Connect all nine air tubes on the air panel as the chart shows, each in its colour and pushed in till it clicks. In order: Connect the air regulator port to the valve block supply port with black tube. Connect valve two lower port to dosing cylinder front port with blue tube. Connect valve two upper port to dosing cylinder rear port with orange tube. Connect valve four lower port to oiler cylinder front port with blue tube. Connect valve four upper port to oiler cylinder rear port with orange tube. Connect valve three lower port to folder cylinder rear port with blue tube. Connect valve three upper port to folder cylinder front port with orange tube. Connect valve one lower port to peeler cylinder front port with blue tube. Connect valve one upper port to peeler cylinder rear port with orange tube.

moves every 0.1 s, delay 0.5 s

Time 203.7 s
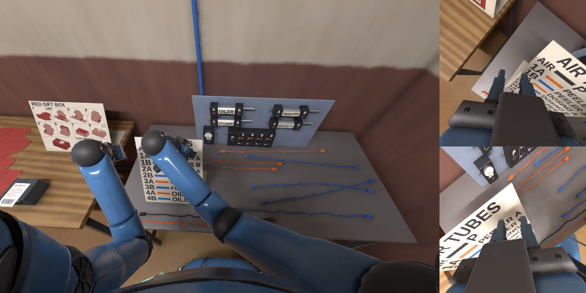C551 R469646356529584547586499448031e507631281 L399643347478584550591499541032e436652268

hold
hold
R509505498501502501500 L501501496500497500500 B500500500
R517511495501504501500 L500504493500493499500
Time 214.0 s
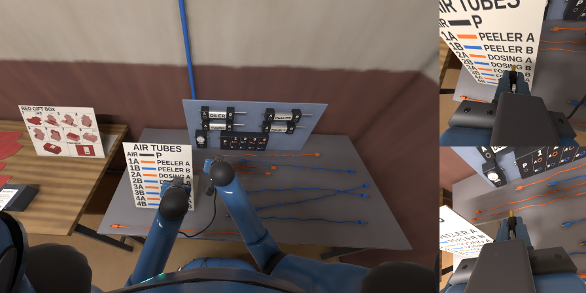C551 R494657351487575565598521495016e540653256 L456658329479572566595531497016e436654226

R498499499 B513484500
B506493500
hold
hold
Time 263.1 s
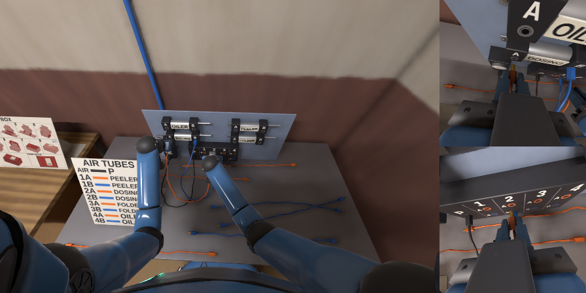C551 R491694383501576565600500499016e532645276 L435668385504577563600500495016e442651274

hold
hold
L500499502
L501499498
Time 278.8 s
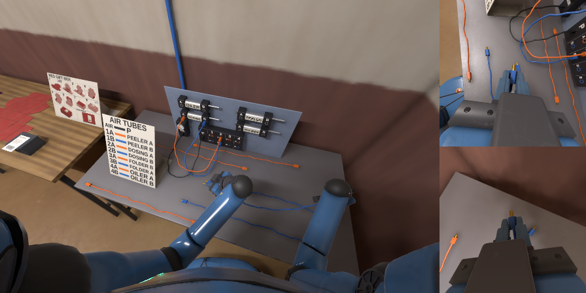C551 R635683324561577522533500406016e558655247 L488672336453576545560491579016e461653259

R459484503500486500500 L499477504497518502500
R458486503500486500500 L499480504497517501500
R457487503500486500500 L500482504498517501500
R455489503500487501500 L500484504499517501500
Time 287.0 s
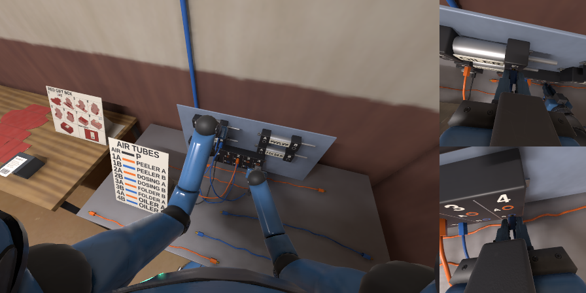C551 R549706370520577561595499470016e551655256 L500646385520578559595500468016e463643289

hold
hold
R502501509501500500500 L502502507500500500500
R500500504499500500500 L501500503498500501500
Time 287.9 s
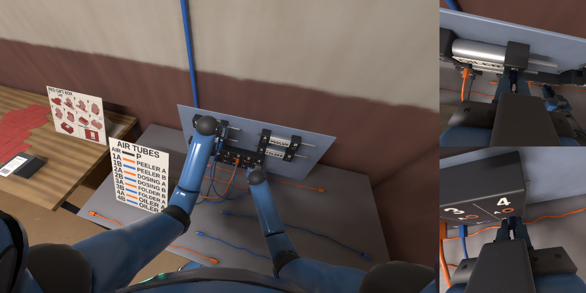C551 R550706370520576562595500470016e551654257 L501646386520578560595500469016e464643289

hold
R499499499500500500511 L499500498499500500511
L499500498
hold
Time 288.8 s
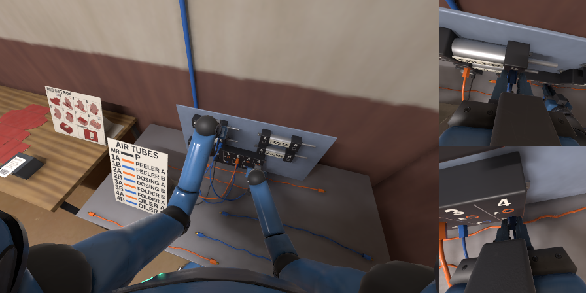C551 R549706369520577561595499470019e551654254 L500647384519578559595500469027e463643287

R494487480 L494489480
R492478472 L490489471
R491472467 L487492466
R492466466 L485499465
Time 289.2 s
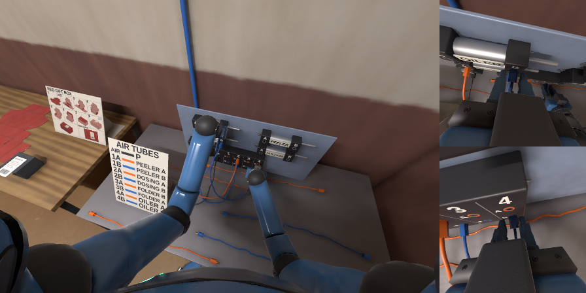C551 R549706369520577561595499470027e551655255 L500646385520578559595500469027e463643287

R493462467 L484506466
R494462467499501501500 L482508467499498501500
R495463466498503501503 L480506467498497501503
R496464463497504501500 L477503467498496500500
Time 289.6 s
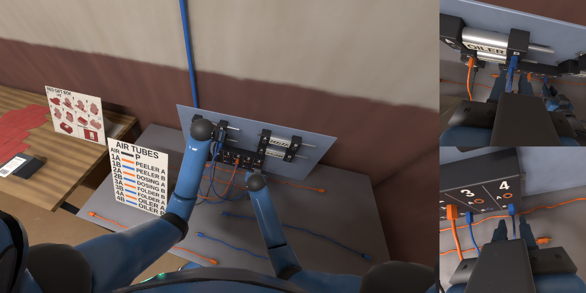C551 R546698359520577561595499470027e552655247 L497642374520578559595500469027e462646283

R497466462497505501505 L474501468498495500505
R499468461496507501500 L473501467497494501500
R502472464496507501500 L474502469497493501500
R503480473497505501500 L479503476497494501500
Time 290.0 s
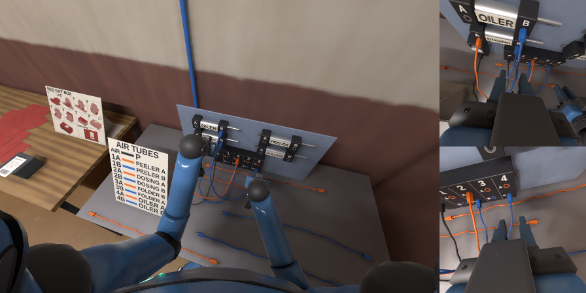C551 R543684345519577561595500470027e555656235 L490644361518579559595500470027e457651271

R503488483498504501500 L486503484498496501500
R501495492498502500500 L493502493
hold
L500500500
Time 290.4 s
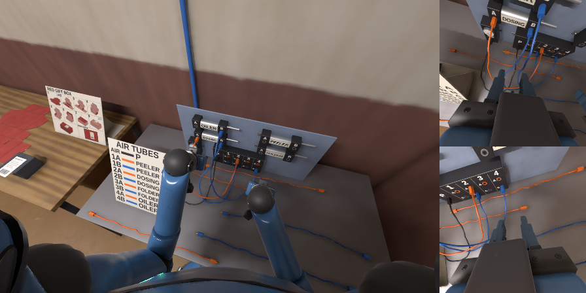C551 R542667327523580555592500461032e558655230 L478645345513581558598500478032e452654260

hold
R502499501500501500500 L503500500
R506497501500502500500 L512503502500501500500
R512494502500503500500 L524506505501502500500
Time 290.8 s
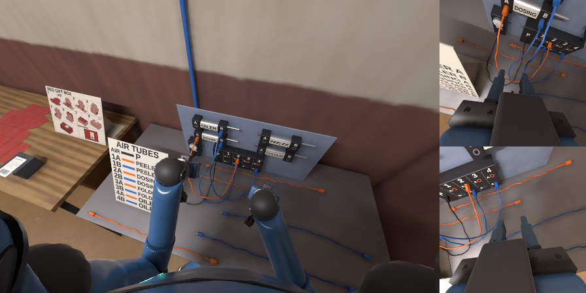C551 R543662320525582552590500457032e559655228 L473646339510582557599500483032e449655254

R519492502500504501500 L536510508502502499500
R526492503499506501500 L544514509502503499500
R531492506499506500500 L547518509502503500500
R535493508500505500500 L547521510502503500496
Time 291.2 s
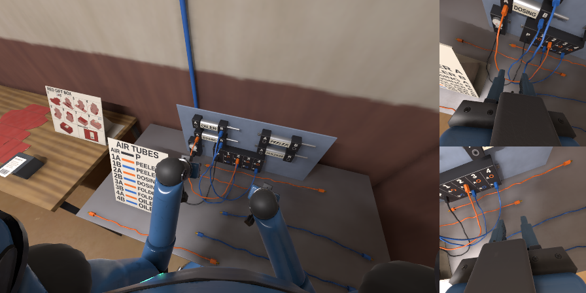C551 R543662320525582551590499457032e559655229 L473646339510582556599500483032e449655253

R540493508500505500500 L545524509502503499500
R545494506500505500500 L543526508501503499494
R549495501500504500500 L540528507501502499500
R551496497500503499500 L537529507501502499500
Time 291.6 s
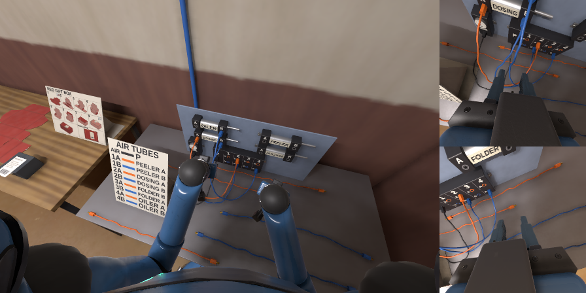C551 R553659322528583549587500450032e557655230 L490651342512581558598500480032e452655255

R552497492499503499500 L536530506501502499497
R550497488499504500500 L535533506501502499496
R546497484500504500500 L533537506502502499500
R541498482500504499500 L530540505501502499500
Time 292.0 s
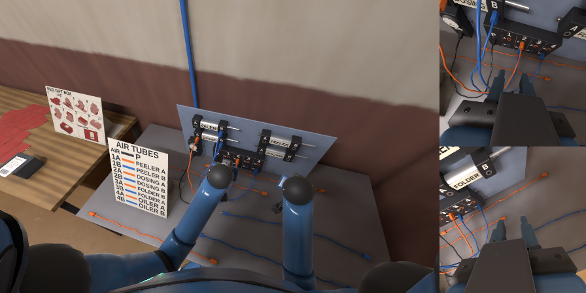C551 R572656324531583546583501444032e554655233 L510662346514579559597500476027e456654257

R533499481500504499500 L528542503501502499500
R527500482499504500500 L525545502501502499500
R523500483499504500500 L522546501
R519500485500504500500 L519544501
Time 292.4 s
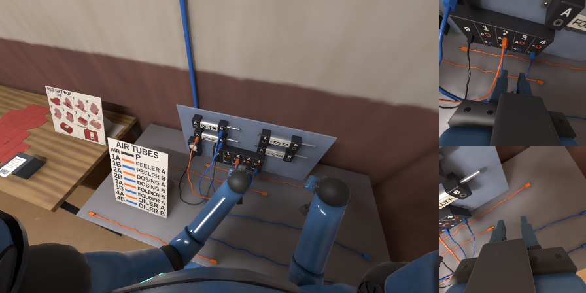C551 R592655321532584544580500440032e552656237 L524675349516579560596500474022e461653260

R513501490500503500500 L515538505501501500500
R508501495499502499500 L510532508
R504500498 L506527510500501499500
L503523510
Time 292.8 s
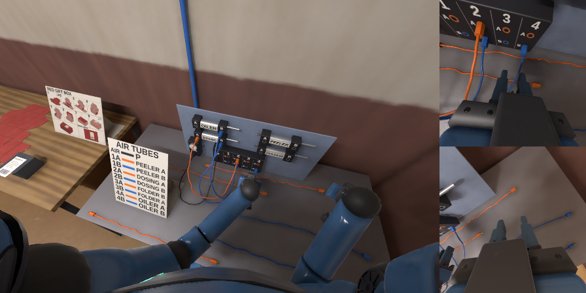C551 R608654312535584542576500435032e552656238 L538696351518577561596500471022e466652262

L501518507
L500513503
hold
hold
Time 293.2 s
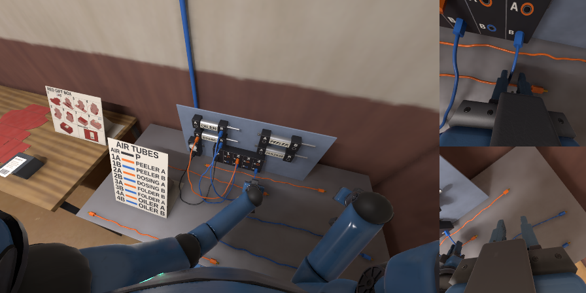C551 R614655309537584540574500433032e552656238 L544713353519577561595501470022e473649267

L500500500
hold
L499500497
L496499488
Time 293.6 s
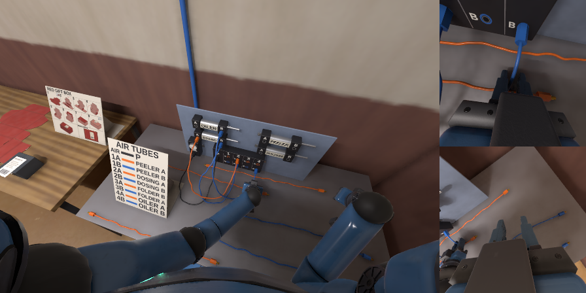C551 R614655308537584540574499432032e552656238 L545720356520577561595500470022e477646271

L493499478
L491498473
L493491477
L497474491
L501459502500500500504
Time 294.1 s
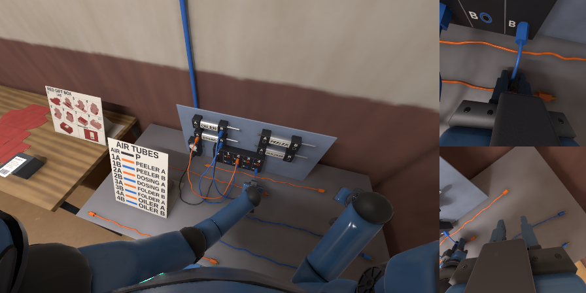C551 R614655308537584540574499432032e552656238 L545720355520577561595500470022e476646271

L500452499
L498451492500500500508
L496452487
L496456488
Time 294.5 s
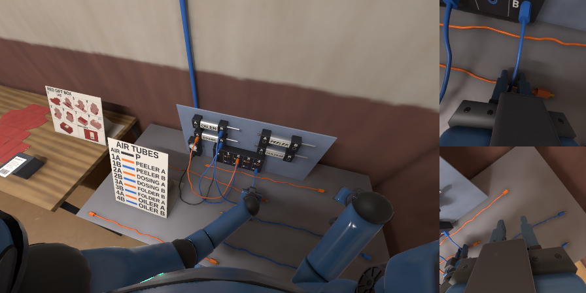C551 R614655309537584540574499433032e552656238 L542718345520577561595500470022e469651263

L497467492
L499479496
L500490499
hold
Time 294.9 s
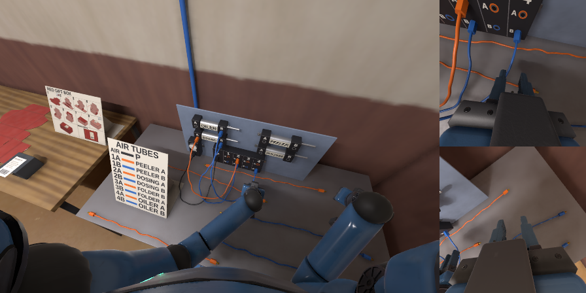C551 R614655308537584540574499433032e552656238 L541698343520577561595499469030e465652259

hold
L500500500
hold
hold
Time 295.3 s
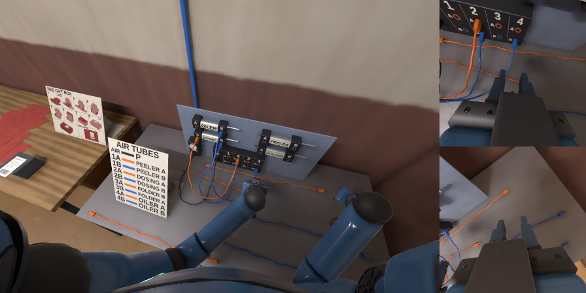C551 R614655309537584540574499433032e552656238 L540683340520577561595499469030e464653258

R494502503500504501500 L495494499499498500500
R485505507500509501500 L488486497499497501500
R476509510500514501500 L482480495499496501500
R471511512500517501500 L477476494499495500500
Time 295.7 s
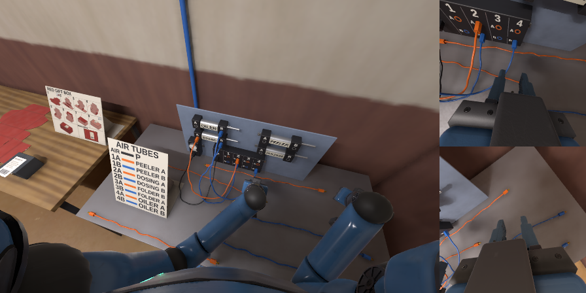C551 R614655309537584540574499432032e552656238 L540682340520577561595500469030e464653258

R469512514500517501500 L474476494498494500500
R468514516500517502500 L474477494498494500500
R468516518500518502500 L474479495499494500500
R468518519500518502500 L473481495499494501500
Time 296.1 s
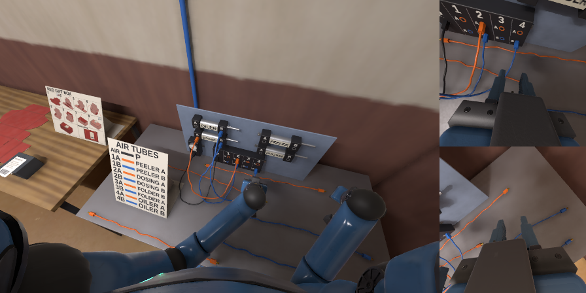C551 R610656310539584537569500428032e551656237 L537679339518577561596500472030e463653257

R467519520501517502500 L472483495498494501500
R466520521502517502500 L470485495498494500500
R465523523503517502500 L468487495498494500500
R464526525504516502500 L467489495498493501500
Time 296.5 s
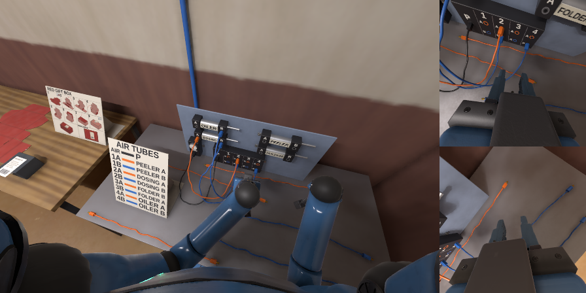C551 R599661315545585527551500414032e553656237 L528670337514578560598499479030e461654256

R465529523504516503500 L467490495498493501500
R467531518503517504500 L468491494498493501500
R471533513501517505500 L470493493498493501500
R474534509499517505500 L471494492498493501500
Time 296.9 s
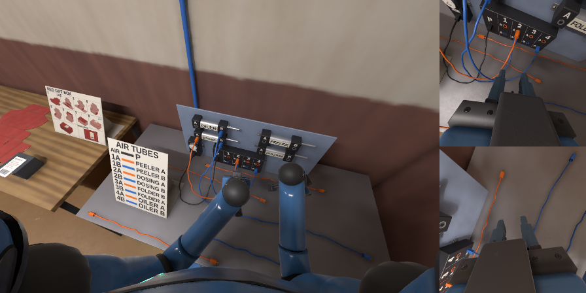C551 R582670325550586513522502402032e553655246 L514661334508580559599499488030e457655254

R478534504497517503500 L473495491499493500500
R481534499496517502500 L476495491499493500500
R485530497496514502500 L480497492498494501500
R490523496497511501500 L485498493498496501500
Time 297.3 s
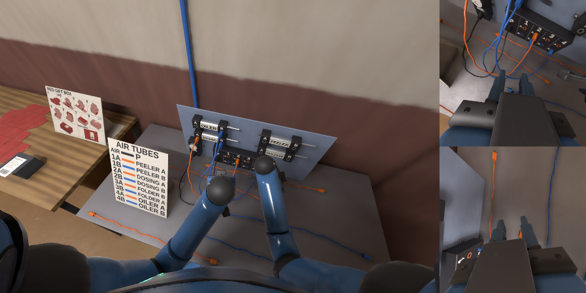C551 R567683335550587504496507400032e551654257 L500657331502582557600499498030e453655251

R494514497499506501500 L491499496
R498505499500502501500 L497500498500499500500
hold
hold
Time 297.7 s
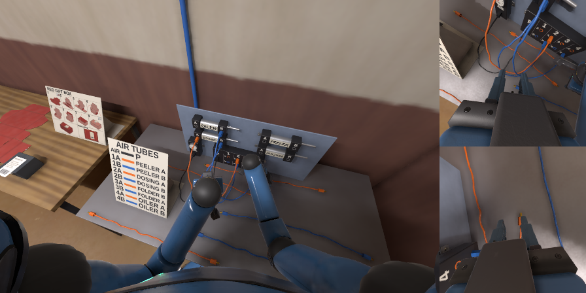C551 R557699337545588488469503405032e548652266 L487654327496583555600499509030e449656248

R501507499498501495500
R502516498496502490500
R502520497495502489500
R502520497495502490500
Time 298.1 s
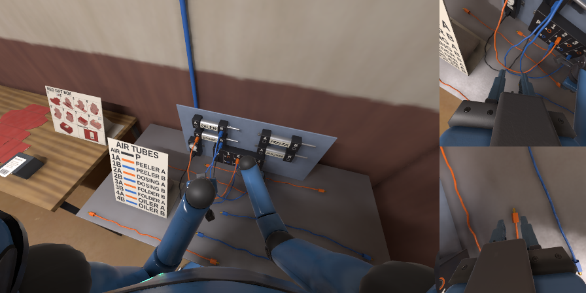C551 R554706336543588481459500409032e547650269 L483654325493584554599500513030e448656247

R502517498497501493500
R502513498499501496500
R502512498
R501511499
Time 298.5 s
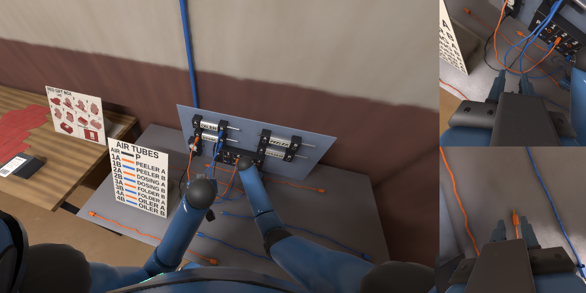C551 R554709335549584477458500409032e545649272 L483654325493584554599500513030e447656247

R501506500
hold
R500500500
R500500500500500500468
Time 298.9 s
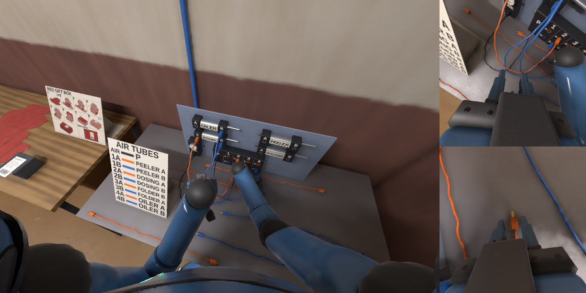C551 R555717334557577472455500411032e543646278 L483654325493584554599500513030e448656247

hold
hold
hold
hold
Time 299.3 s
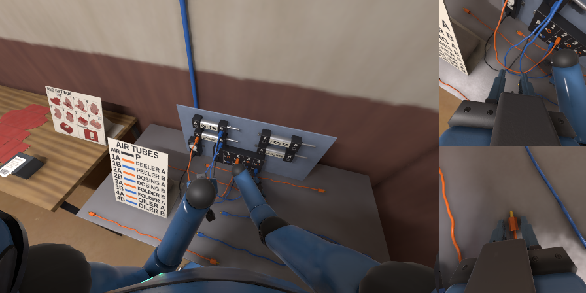C551 R556720334558577471455500411032e542646279 L483654325493584554599500513030e448656247

hold
hold
hold
R501489498 L499499501
R505479494500499500500 L498499504500499500500
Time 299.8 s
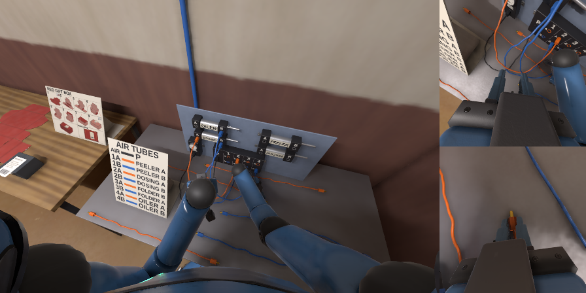C551 R556720334558577471455500411017e542646279 L483654325493584554599500513030e448656247

R516476483500498500500 L495499510500496500500
R526477472501498499500 L493500515499493500500
R530479465503497499500 L494500516500492500500
R530482461504495499500 L496500514501492500500
R526485456503495499500 L499501510501493499500
R521487453501497499500 L502502506501494499500
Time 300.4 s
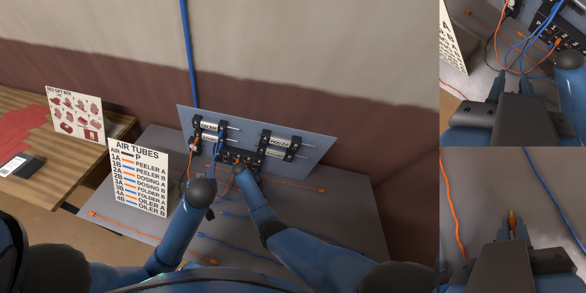C551 R557715333557577472456500410016e544648275 L483654326493584554599500514030e448656247

R518488451500498498500 L504502503501494499500
R516489450 L505503501500495499500
R515489450500499498500 L503504501500496500500
R514487451499499498500 L500505501500496500500
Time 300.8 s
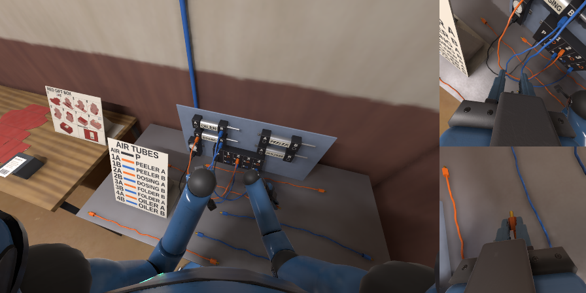C551 R568706319559578479461505408016e550655253 L480654333487584552597500525030e451655252

R513485451 L498505501499496500500
R512484450498501499500 L496505502499496500500
R512484450497502499500 L495505502499496500500
R512483451496502499500 L494505502499497500500
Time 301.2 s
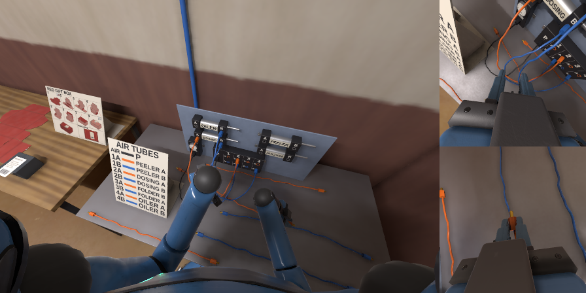C551 R577701298560578482464507407016e555655229 L482655335484584552594498533030e453655254

R511482451495502498500 L494505502499497500500
R511482451495503498500 L494505502499497501500
R511483453 L494505502499497501500
R510484457 L494505502499497500500
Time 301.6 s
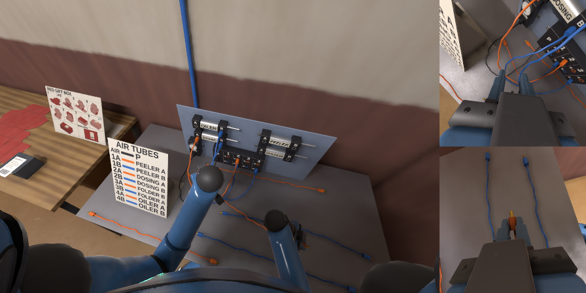C551 R583694276561577482465506406016e558650207 L481657336480584550592498539030e453655255

R507487466 L494503501499498500500
R504491477 L496502501
R503495489 L498502501500499500500
hold
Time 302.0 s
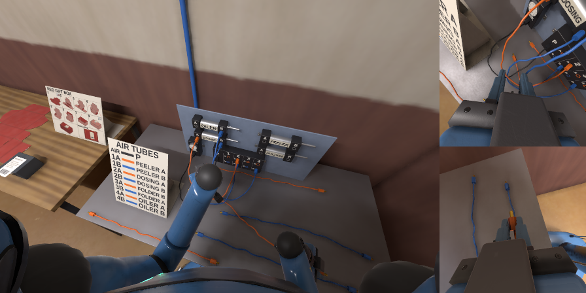C551 R588686254562574475462501407016e558640189 L478660337477585547590500544030e453655255

hold
hold
hold
L500499499 B497497496
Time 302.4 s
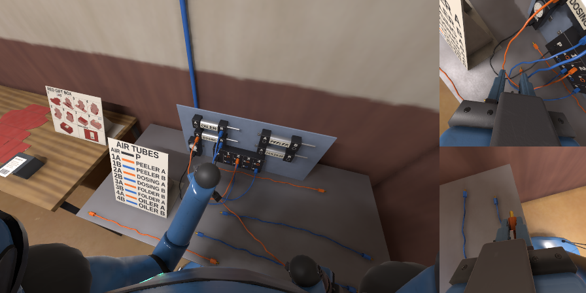C551 R591681239562574474462500408016e549628175 L476661337476586546589500546030e453655255

B491491486
R501500499500499500500 B484485475
B477479465
B472474458
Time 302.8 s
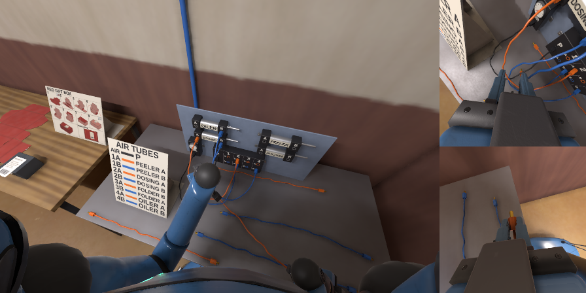C551 R591680238562574474462500408016e547627174 L476662337475586545588500547030e453655255

R502501497 B470472455
B470473455
B472475458
B477479464
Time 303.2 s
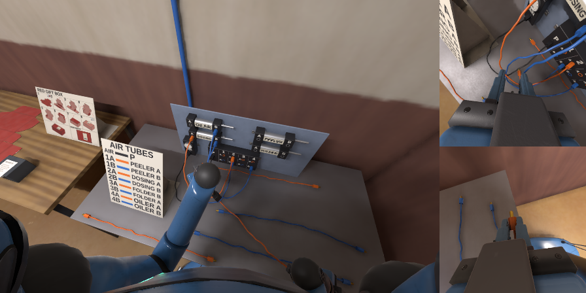C552 R592680237563573474462500407016e549627172 L477662337476586545588500547030e454655253

B483484473
B491491484
hold
hold
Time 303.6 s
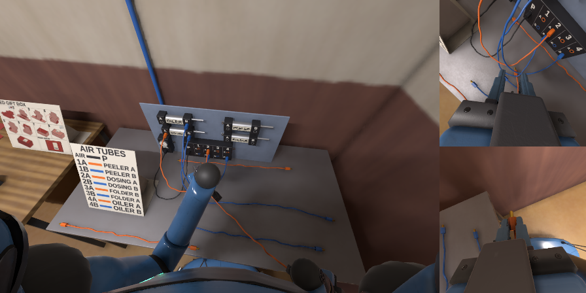C551 R591681238562574475462500407016e547627174 L475661337475586546588500547030e452655255

hold
hold
hold
hold
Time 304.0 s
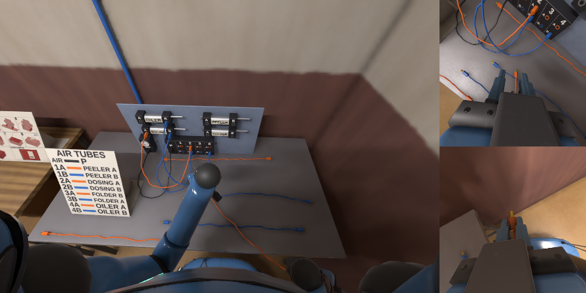C551 R591681238562574475462500407016e547627175 L476661338475585546588500547030e452655256

hold
hold
hold
hold
